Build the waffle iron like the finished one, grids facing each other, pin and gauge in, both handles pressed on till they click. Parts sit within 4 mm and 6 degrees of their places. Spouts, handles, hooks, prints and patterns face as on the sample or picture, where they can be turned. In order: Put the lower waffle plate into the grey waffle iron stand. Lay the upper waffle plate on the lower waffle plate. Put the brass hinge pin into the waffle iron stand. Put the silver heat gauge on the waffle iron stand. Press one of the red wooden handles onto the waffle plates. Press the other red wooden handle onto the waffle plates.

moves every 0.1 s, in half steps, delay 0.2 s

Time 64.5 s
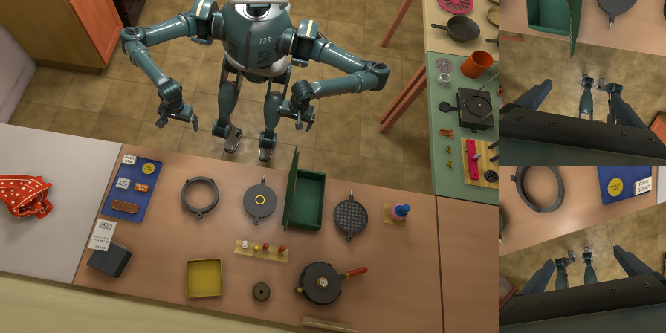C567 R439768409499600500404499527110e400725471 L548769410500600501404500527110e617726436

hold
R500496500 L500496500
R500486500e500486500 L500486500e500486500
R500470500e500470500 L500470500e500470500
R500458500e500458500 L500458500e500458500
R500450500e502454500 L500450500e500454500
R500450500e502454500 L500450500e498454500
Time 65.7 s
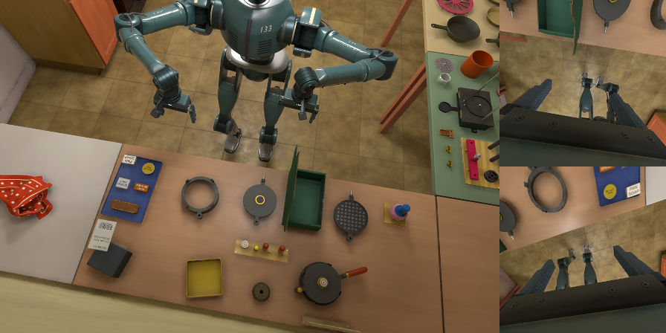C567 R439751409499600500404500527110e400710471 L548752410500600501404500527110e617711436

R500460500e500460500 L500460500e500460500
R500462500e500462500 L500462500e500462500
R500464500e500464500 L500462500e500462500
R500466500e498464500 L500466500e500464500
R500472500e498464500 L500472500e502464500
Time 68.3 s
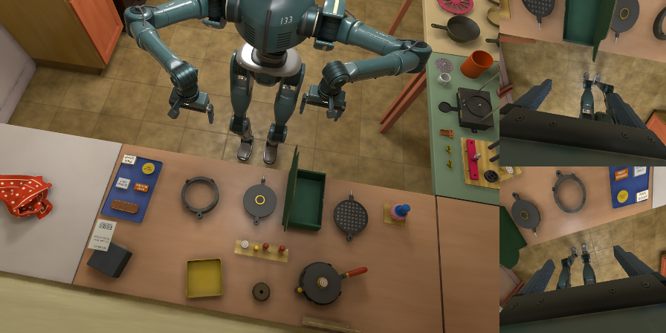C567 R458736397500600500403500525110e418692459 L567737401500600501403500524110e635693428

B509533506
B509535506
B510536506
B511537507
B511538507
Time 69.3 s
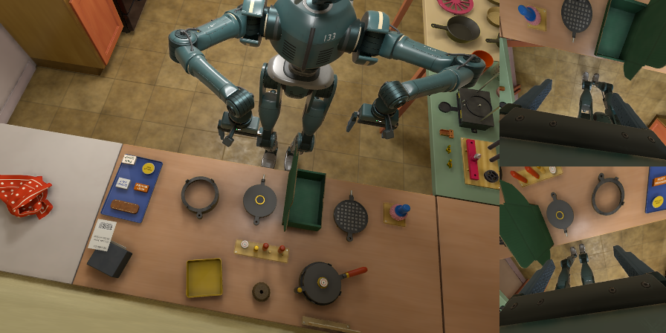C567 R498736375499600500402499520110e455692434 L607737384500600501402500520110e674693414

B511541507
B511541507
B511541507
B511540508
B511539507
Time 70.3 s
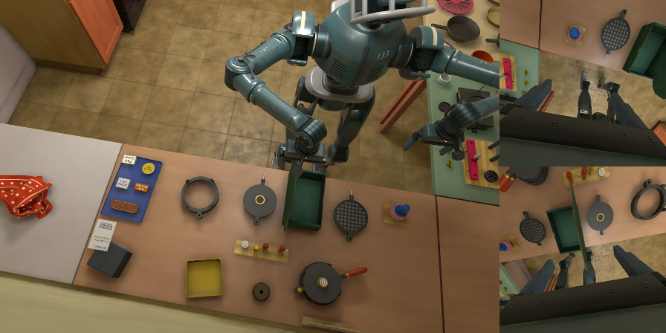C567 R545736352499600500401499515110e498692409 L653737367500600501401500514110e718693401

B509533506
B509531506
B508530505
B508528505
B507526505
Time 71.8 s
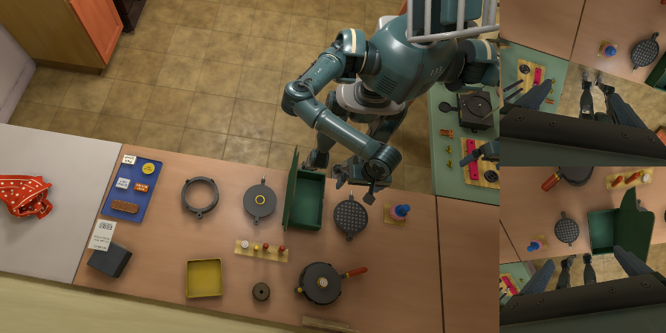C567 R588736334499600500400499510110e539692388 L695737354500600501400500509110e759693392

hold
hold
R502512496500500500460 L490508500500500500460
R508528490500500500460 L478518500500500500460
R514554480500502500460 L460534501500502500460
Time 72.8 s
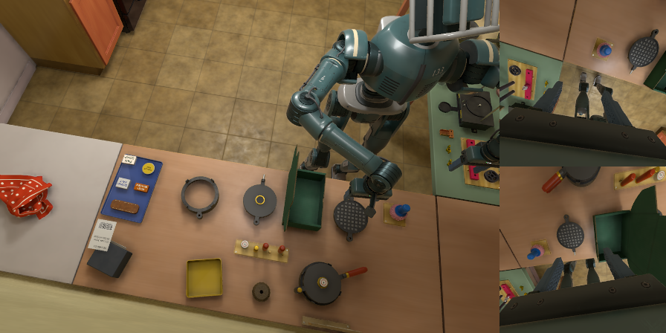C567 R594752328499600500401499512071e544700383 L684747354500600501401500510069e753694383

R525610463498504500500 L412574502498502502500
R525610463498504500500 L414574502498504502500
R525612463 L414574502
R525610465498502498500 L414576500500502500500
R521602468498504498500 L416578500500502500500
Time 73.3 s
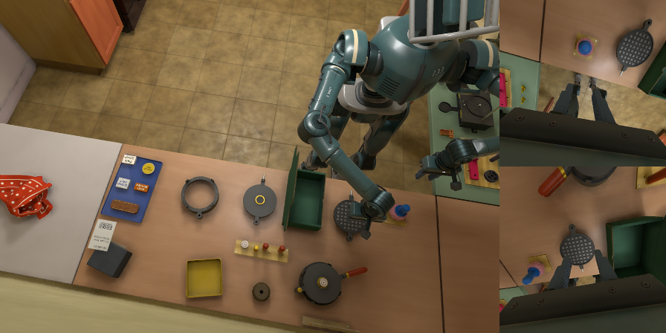C567 R601782318500600501401499515044e555715375 L661767355500600500401500513036e733699368

R517588472 L418578502
R514564480 L418578502498502502500e414542482
R510538486 L418578502498504502500
R504516492 L418576500
L420576500
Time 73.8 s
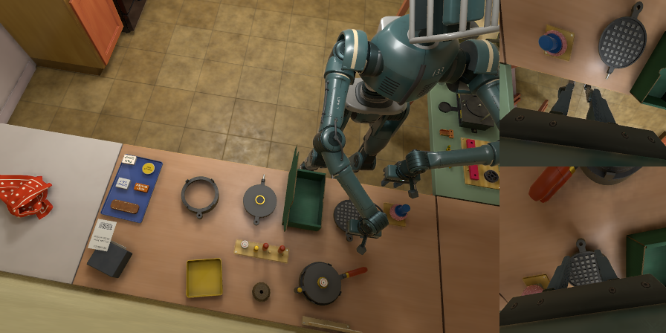C567 R606807310500600501401500517044e570730372 L638788355501600501401500514036e709710359

L426572500500502500500
L438562499
L456542499498502502500
L474524499
L488512500
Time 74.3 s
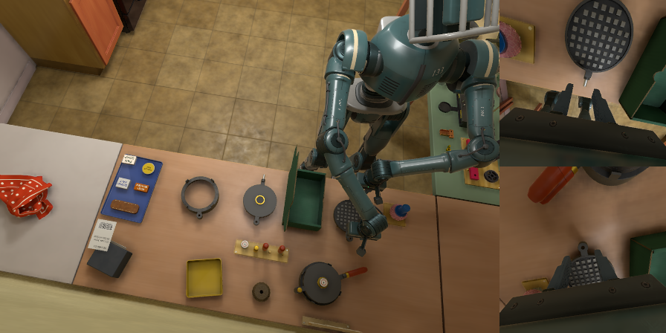C567 R606809309500600500401500517044e572731372 L618807356501600501401501517036e687724360

hold
hold
hold
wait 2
L502500498
hold
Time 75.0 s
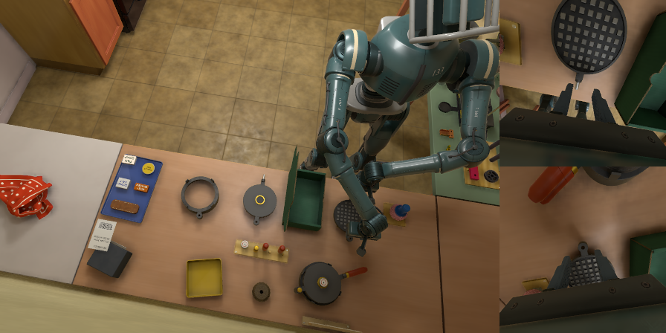C567 R606809309500600500401500517044e572731372 L614811356500600500401500517036e683727361

hold
hold
R500510500500502500500 L504510502
R502522502 L508524504
R502536502 L512538506500502500500
R502544500500502500500 L512546508
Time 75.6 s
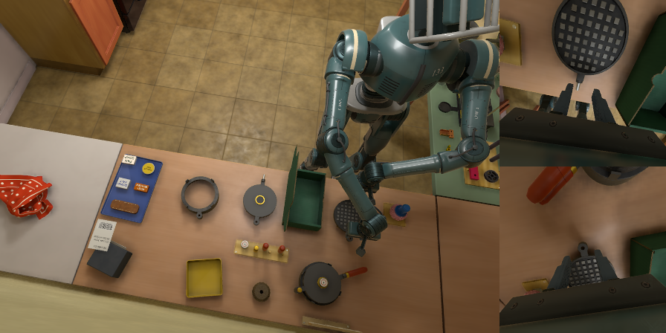C567 R606810309500600500402500517044e573731372 L615812356500600500401500517036e684727361

R500544500 L508548506
R502540500 L502542502
R500534500 L500534500
R500528500 L500526500
R498516500 L500514500
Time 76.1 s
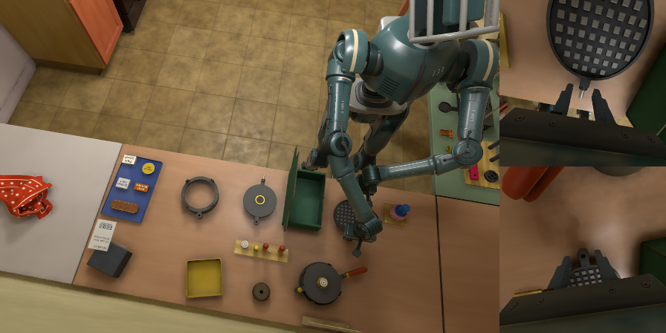C567 R607821309500600500402500518044e578738373 L617824357500600500402500518036e684733363

L500506500
hold
R500498500500500502460 L500500500500500500464
R500498498500500502460
R500500498500500500460
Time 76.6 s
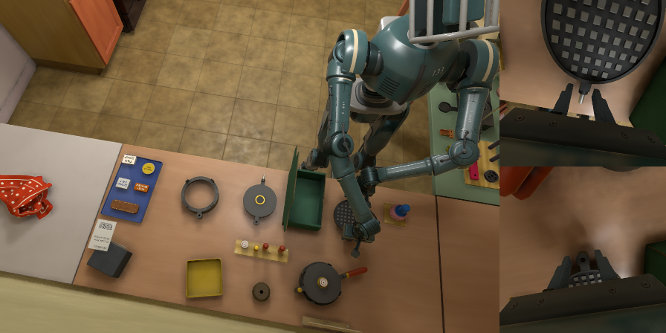C567 R607824310500600500402500518044e580740373 L617827357500600500402500518036e683736364

R500500500500500500465
hold
hold
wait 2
R500488500 L500486500
R500470500 L500468500
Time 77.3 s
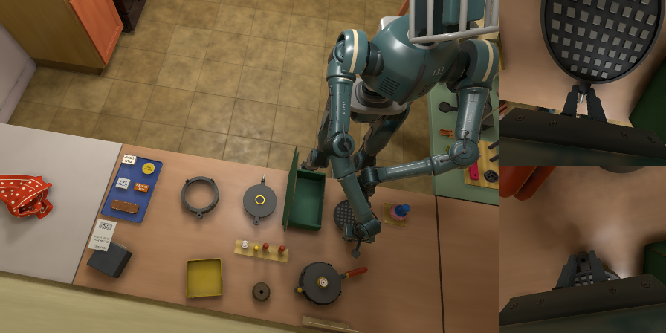C567 R607824309499600500402499518025e581740373 L617827357500600500402500518017e683736364

R500438500 L498438498
R500414502 L500410500
R500396502 L500394500
R500392500e464434495 L498392500
R500390500e472434497 L498390500
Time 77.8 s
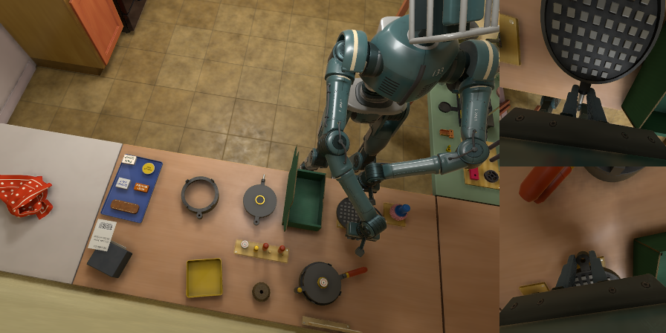C567 R607810309499600500402499518025e574733372 L617813357500600500402500518017e685729362

R498390502e476440498 L500390502
R500390502 L500390502
R500392502 L500392502500500500500
R500392500 L498390500
R500392500 L500392500e508438506
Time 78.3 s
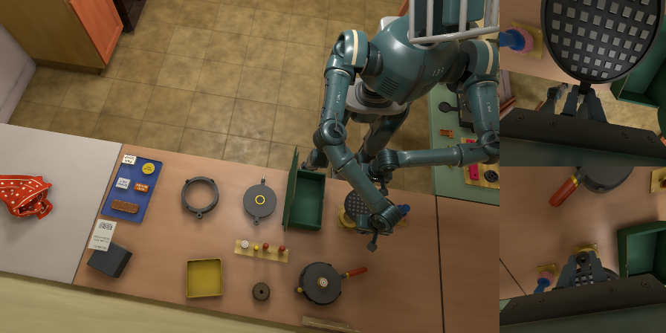C567 R607782309499600500402499518025e567717371 L617785357500600500402500518017e689713359

R500392500 L500392502
R500392500 L500392502
R500398500 L500398502
R500408500 L500408502
R500432500 L500432502
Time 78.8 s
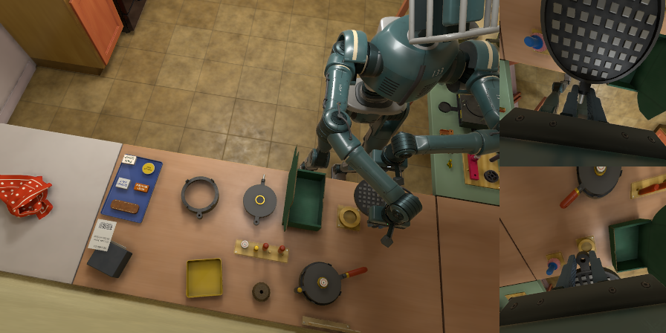C567 R606754309500600500402500518025e566704372 L617757357501600500402501518017e691698361

R500456500 L500456502
R500480500 L500478502
hold
R500496500
hold
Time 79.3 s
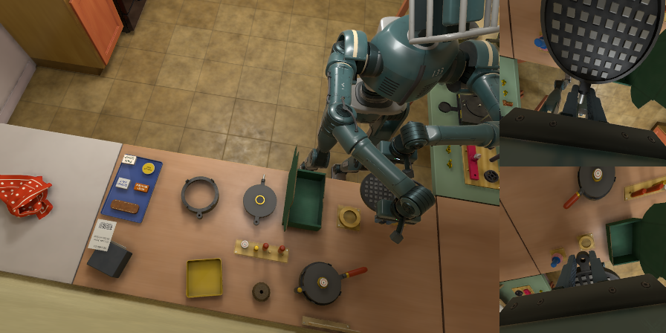C567 R606742309500600500402500518025e569697373 L617745356501600500402501518017e691691363

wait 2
B499498501
B499495502
B499493502
B498491502
B498489503
B497487504
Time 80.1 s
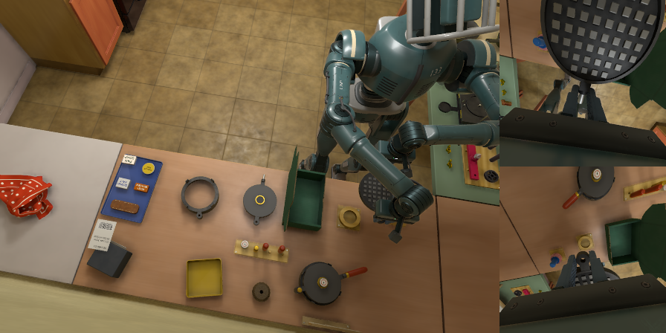C567 R605742310500600500402500518025e567697373 L615745357501600500402501518017e690691363

B497486504
B497484504
B497482505
B496480506
B495478506
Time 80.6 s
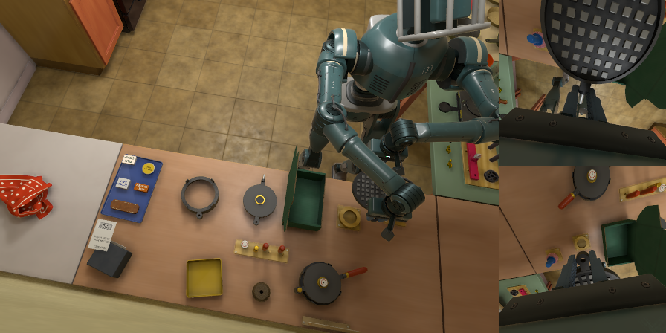C567 R600742311500600500401500516025e562697374 L609745359501600500401500516017e684691366

B495477506
B495475507
B495474508
B495472508
B494471508
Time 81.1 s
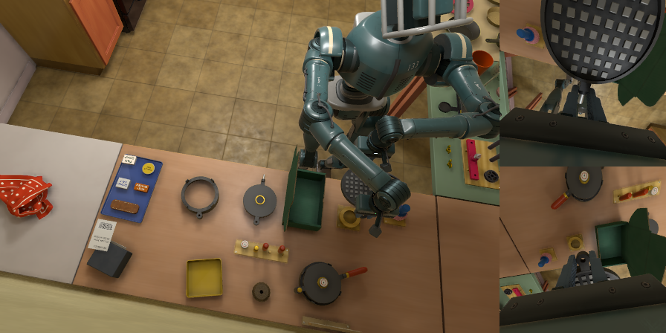C567 R591742314500600500401500514025e552697376 L600745361501600500401500514017e675691370

B494469508
B493468509
B493467509
B493465510
B493464510
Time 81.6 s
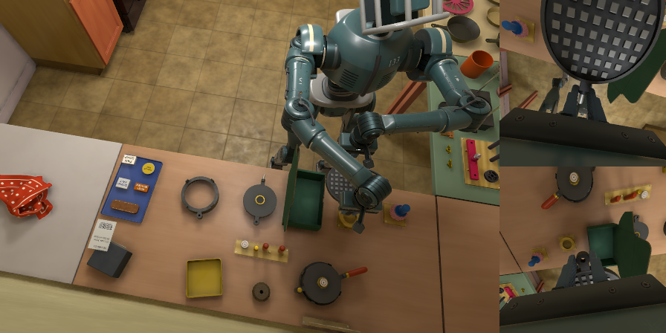C567 R580742317500600500401500511025e539697377 L587745365501600500401501511017e662691376

B493463510
B493463510
B493462511
B492461511
B492461511
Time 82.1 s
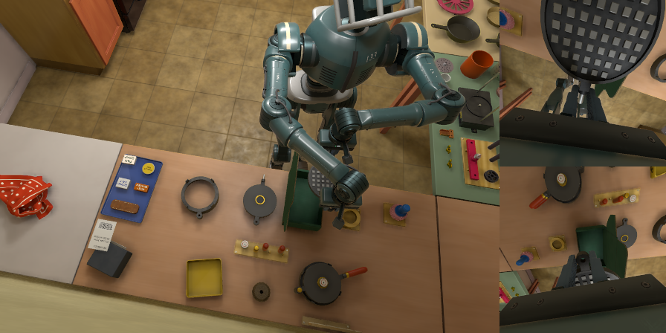C567 R566742320500600500400500507025e523697379 L571745368501600500400501507017e646691382

B492460511
B492459512
B492459512
B492459512
B492459511
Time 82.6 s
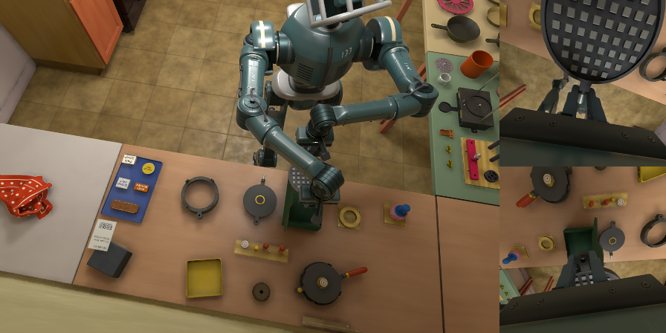C567 R550742322500600500400500503025e505697380 L553745371500600500400500503017e628691388

B492458511
B492458512
B492459512
B492459512
B492459511
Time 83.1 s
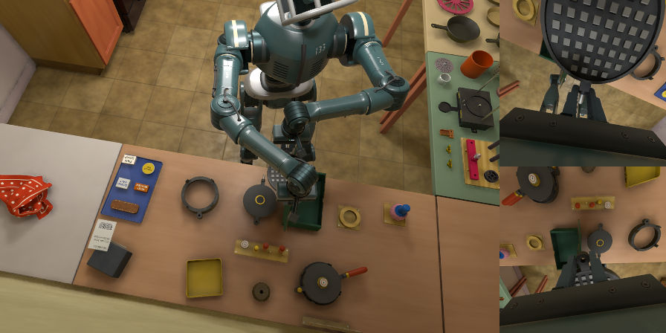C567 R534742325500600500400500498025e486697379 L535745373501600500400501498017e609691393

B492459511
B492460511
B492461511
B492462511
B493462511
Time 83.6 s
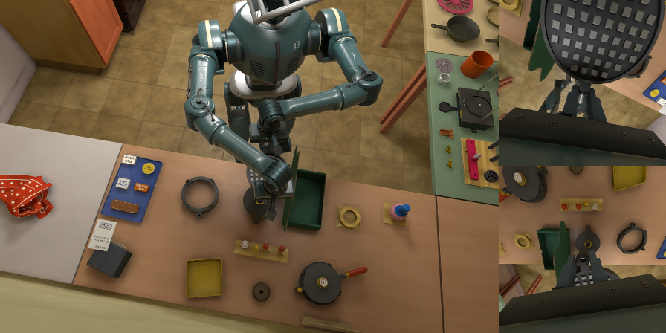C567 R518742326500600500400500494025e468697379 L517745374501600500400501494017e590691398

B493463511
B493464510
B493465509
B493466509
B493467509
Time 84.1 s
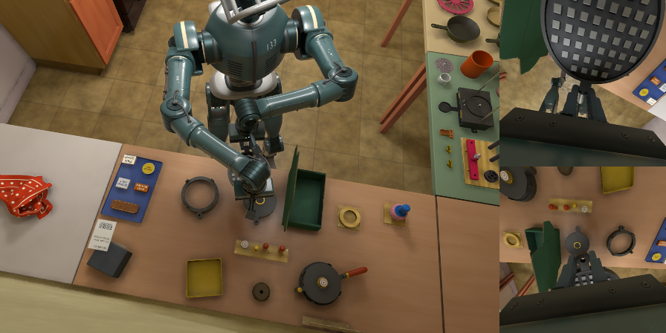C567 R504742327500600500400500490025e452697377 L501745375500600500400501490017e572691401

B494468509
B494470509
B494472508
B495473508
B495474507
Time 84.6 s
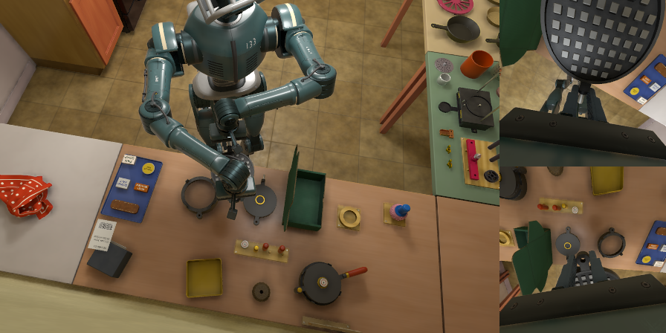C567 R491742327500600500401500487025e437697376 L487745375501600500401501487017e557691404

B495476507
B495477506
B496479506
B496481505
B497483505
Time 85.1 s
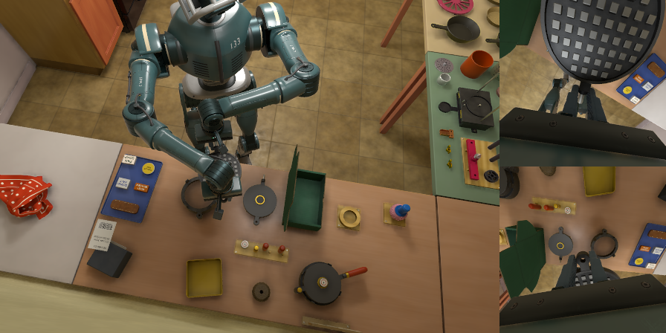C567 R482742327500600500401500485025e426697374 L476745375500600500401501484017e545691405

B497484505
B497486504
B497488503
B498490503
B499492502
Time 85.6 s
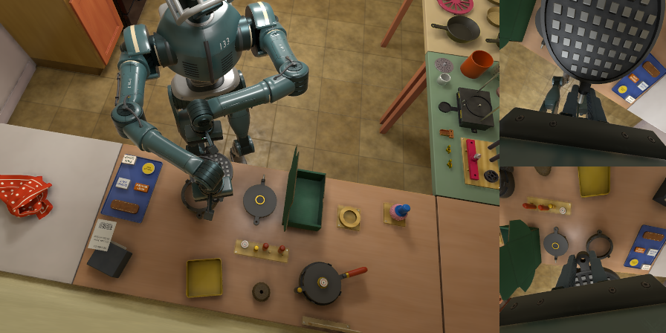C567 R475742326500600500401500483025e418697373 L469745374500600500402501483017e537691406

B499494502
B499496501
hold
hold
hold
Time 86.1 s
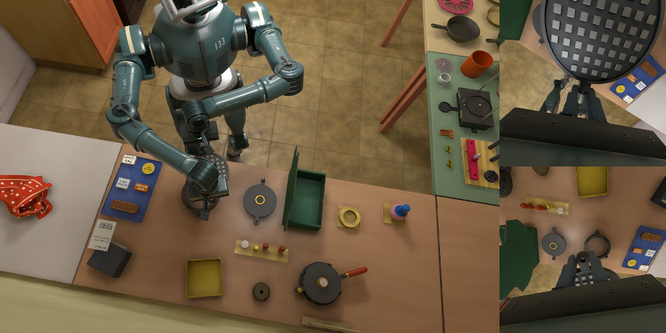C567 R473742326500600500402500482025e415697372 L466745374500600500402501482017e533691406

R500496502500500500500 L500496502500500500500
R500504502e500508500 L500504502e500506500
R500518502e500520500 L500516502e500520500
R500532502e500532500 L500532502e500534500
R500544500e498540500 L500544500e500542500
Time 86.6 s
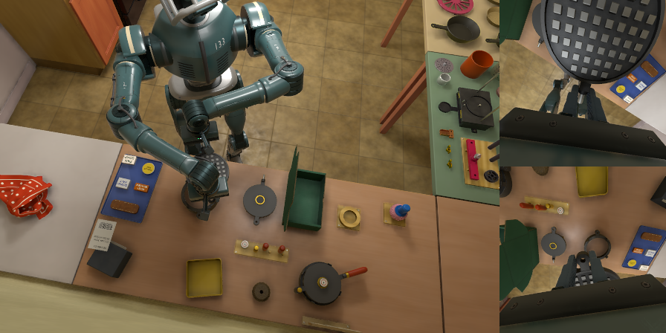C567 R473743326500600500402500482025e415698372 L466746374501600500402501482017e533692406

R500544502e498542500 L500544502e500542500
R500538502e500540500 L500538502e500540500
R500532502e500538500 L500532502e500536502
R500532502e500538500 L500532502e500536502
R500534502e500538500 L500534502e500536502
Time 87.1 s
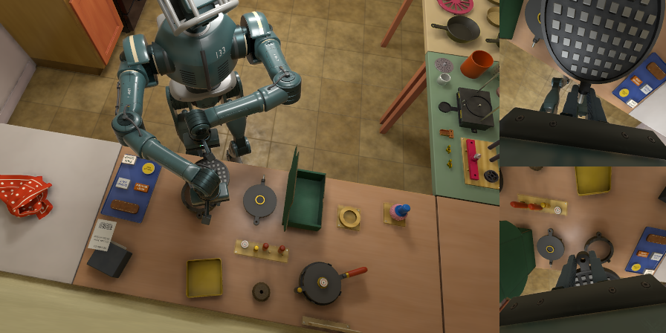C567 R473755326500600500402500482025e415708372 L466758374500600501402501482017e533703406

R500532502e500536500 L500534502e500536502
R500534502e500536500 L500534502e500538500
R500530502e502534502 L500530502e500536500
R500532502e502538502 L500532502e500536502
R500528502e502538502 L500528502e498536502
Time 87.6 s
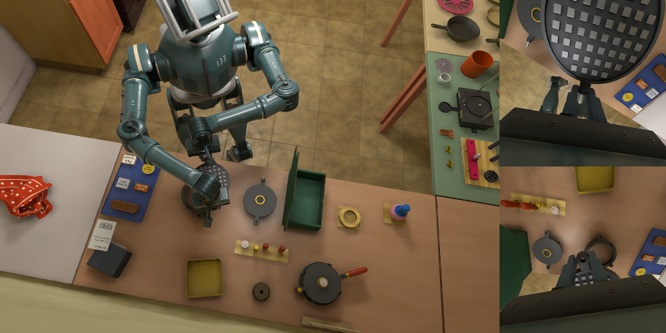C567 R473766326500600500402500482025e415719372 L466769374500600501402501482017e533713406

R500518502e502530502 L500520502e498530502
R500504500
hold
hold
hold
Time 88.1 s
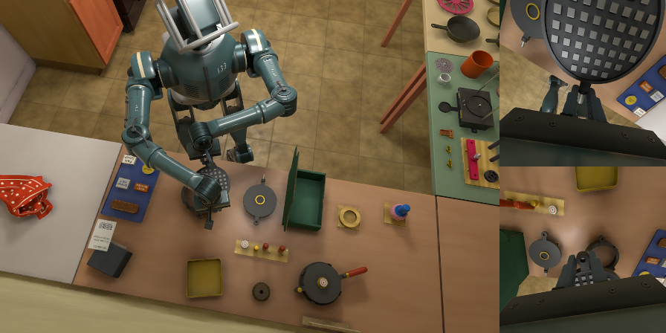C567 R473772326500600501402500482025e415727372 L466775374500600501402501482017e533722406

hold
R498508502500502500500 L502508502
R498524504500504500500 L504524504498504500500
R500550506500506500500 L510552506500506500500
R502574508500508500500 L514574508500508500500
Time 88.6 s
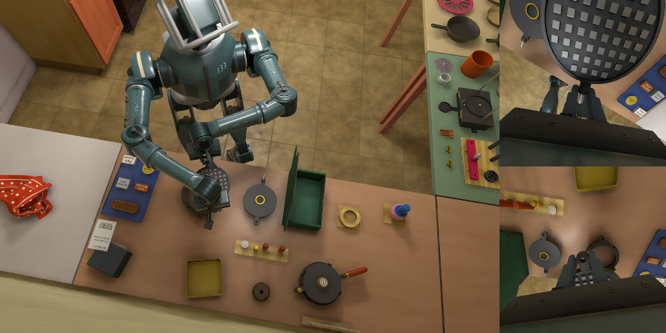C567 R473774326500600500401500483025e415727372 L466776374500600500402501483017e534722406

R500588510500510500500 L518588508500510500500
R500590510502510500500 L518590508500510500500
R500588512502510500500 L518588508500510498500
R500580510500508500500 L518580508500508498500
R500558510500506500500 L514558506500506500500
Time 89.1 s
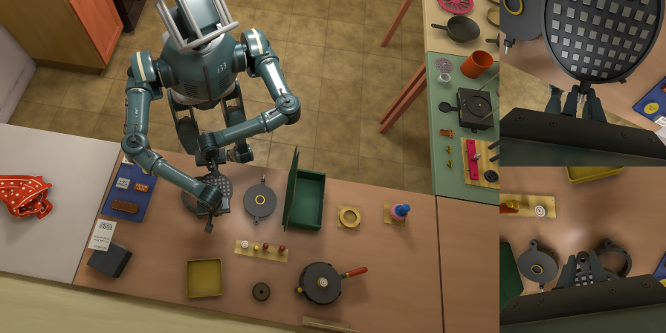C567 R473796328500600500400500491025e412737370 L470798376500600500400500491017e538732405

R500534508 L508534504
R500512506502500500500 L504512500498500500500
R500498504502500500500
hold
hold
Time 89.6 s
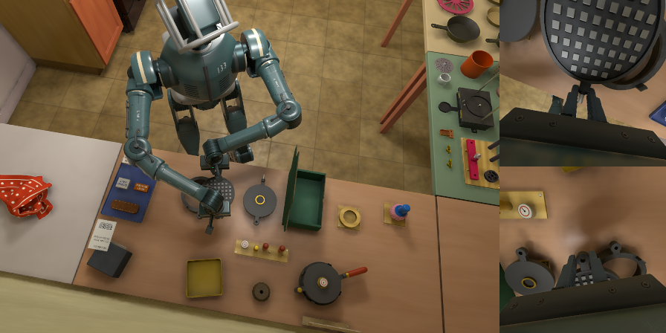C567 R473808329500600500400500496025e411744370 L473811378500600501400500496017e540740405

R488496506 L488496502
R472498511 L474498505
R450500513 L454502509
R434502517 L438504511498500500500
R428504519502500502500 L434508513
R434506517 L438508513500500500500
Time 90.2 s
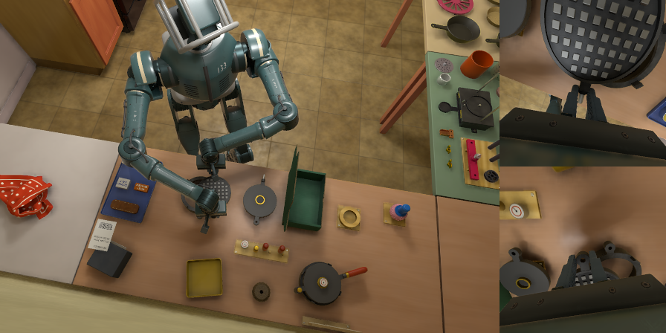C567 R468809330500600500400500496025e405744370 L467812379500600500400500496017e536741403

R456508513502500500500 L458512509
R476514508 L478516504e474504497
R490516506e494500500 L492518500
R496518504 L498518498
R500518504 L500518498
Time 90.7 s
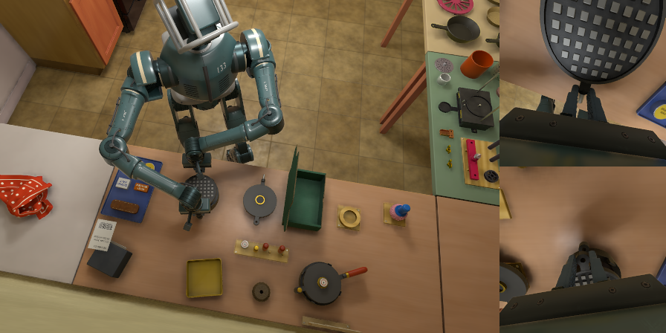C567 R454813333500600500400500497025e391746371 L454816382500600500400500497017e524744401

R502520504 L502520498
R502518502 L502516496
R502514502 L502512498
R500506504 L502506498
R500502504500500500500 L502504498
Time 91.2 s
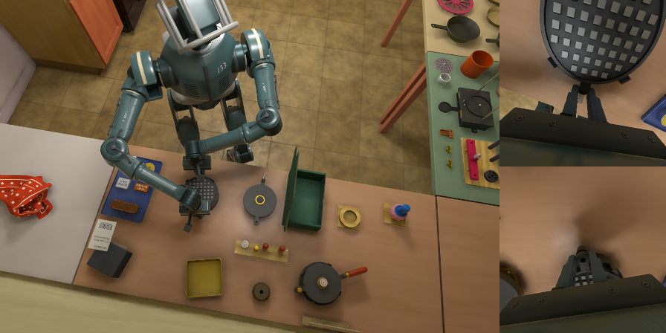C567 R453819333500600500400500497025e391747371 L454823382500600501400500498017e523747401

R500500504
hold
R500504504502500500519 L502508498498498498519
hold
L500506500500500500500
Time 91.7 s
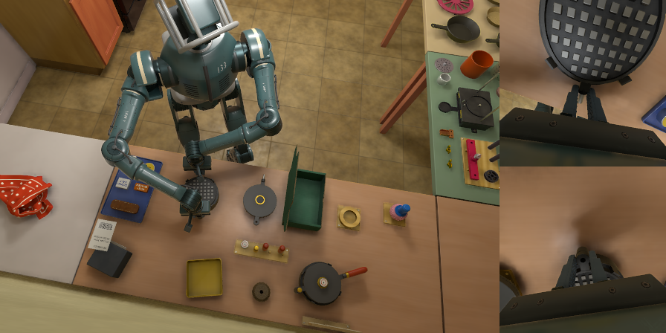C567 R453820333500600500400500497025e391748371 L454823382500600501400500497017e523747401

hold
hold
hold
R500498500 L500496502
R500484500 L500488502
R500466500 L500476500
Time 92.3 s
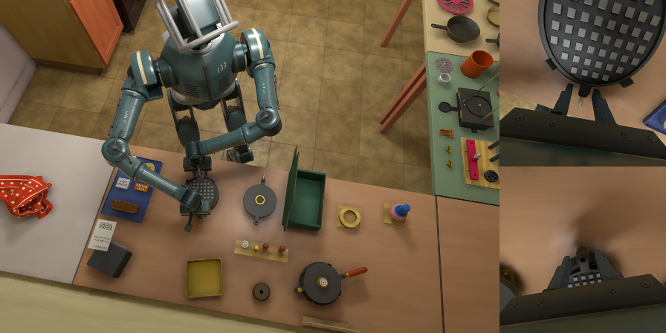C567 R453821334500600500400500497044e391748371 L454824382500600500400500497036e523747401

R500440500 L500454500
R500422500 L500436500
R500430500 L500428500
R500454500 L500430502
R500478498 L500446500
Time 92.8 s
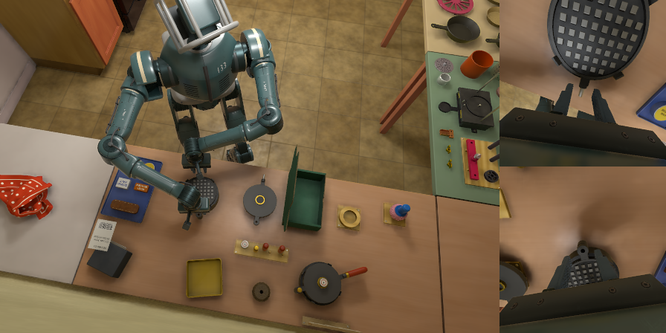C567 R453809334500600500400500497044e390743371 L454815382500600500400500497036e524742401

L500466500
L498486500
L500496500
hold
hold
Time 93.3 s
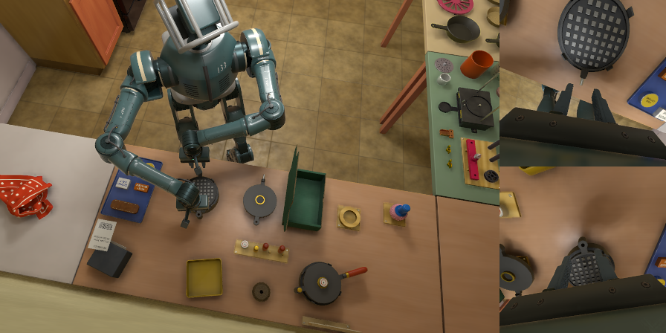C567 R453803334500600500400500497044e390740371 L454803382500600500400500497036e525736402

B500501504
B499503516
B498505532
R502498502 B498508548
B498511559
B497512566
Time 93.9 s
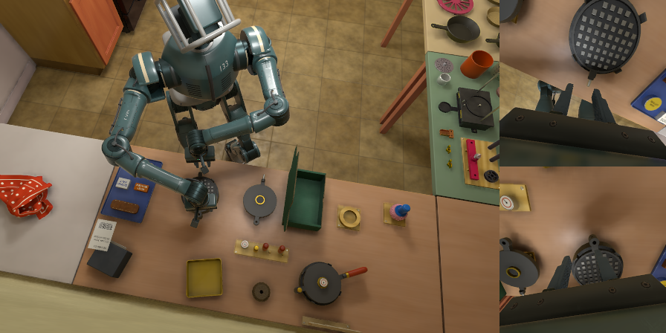C567 R464803334500600501400500491044e395740369 L461803383501600500400501491036e529736406

B496512569
B496511567
R500500500 B497510559
B498508546
L498500500 B499506531
